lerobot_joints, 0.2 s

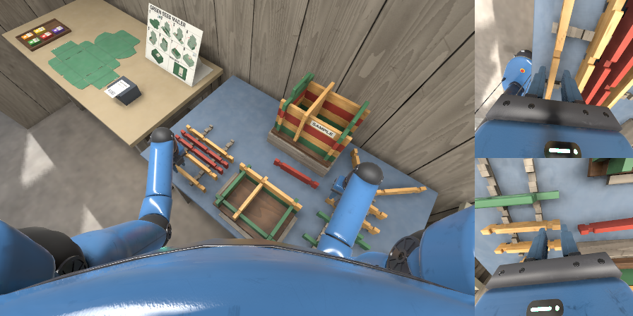R joints 32 -6 107 0 -101 1, 349 -385 120, 0 0 -100, 55 84 0, 29. L joints 6 11 81 0 -92 -134, 502 257 83, 0 0 -100, 78 -62 0, 33. Torso joints 800. Base. Head 0 62. Camera 94 -1 927, 47 0 -88, 0 -100 0
{"right_j1.pos": 32.0, "right_j2.pos": -6.0, "right_j3.pos": 106.9, "right_j4.pos": -0.2, "right_j5.pos": -101.1, "right_j6.pos": 1.1, "right_grip.pos": 30, "left_j1.pos": 5.6, "left_j2.pos": 11.0, "left_j3.pos": 80.5, "left_j4.pos": -0.1, "left_j5.pos": -91.5, "left_j6.pos": -134.2, "left_grip.pos": 35, "t1.pos": 800.0, "forward.pos": 0.0, "left.pos": 0.0, "turn_left.pos": 0.0, "pan.pos": 0.1, "tilt.pos": 62.0}

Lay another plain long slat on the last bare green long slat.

{"right_j1.pos": 32.0, "right_j2.pos": -6.0, "right_j3.pos": 107.0, "right_j4.pos": -0.2, "right_j5.pos": -101.1, "right_j6.pos": 1.1, "right_grip.pos": 30, "left_j1.pos": 5.2, "left_j2.pos": 10.8, "left_j3.pos": 78.4, "left_j4.pos": 0.0, "left_j5.pos": -89.3, "left_j6.pos": -134.2, "left_grip.pos": 35, "t1.pos": 800.0, "forward.pos": 0.0, "left.pos": -0.1, "turn_left.pos": 0.0, "pan.pos": 0.0, "tilt.pos": 62.0}
